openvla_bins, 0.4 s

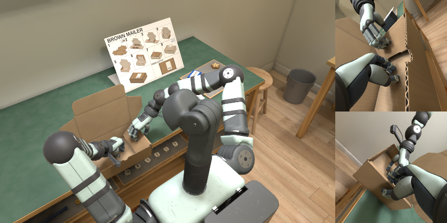R -120 111 1170, -14 77 62, -81 27 -51, 27, tips 12 19 104, 17 58 104, 3 59 104, -10 64 102. L -204 177 1159, 6 60 80, -37 76 -54, 14, tips 12 -26 104, 18 -53 105, 4 -53 105, -11 -53 102. Base. Camera 1753, 1 -72 -70

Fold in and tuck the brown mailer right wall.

130 136 138 146 146 109 55 129 134 127 128 123 127 128 126 128 128 123 128 128 128 128 128 128 128 89 128 128 128 128 128 128 128 128 128 128 128 128 128 128 128
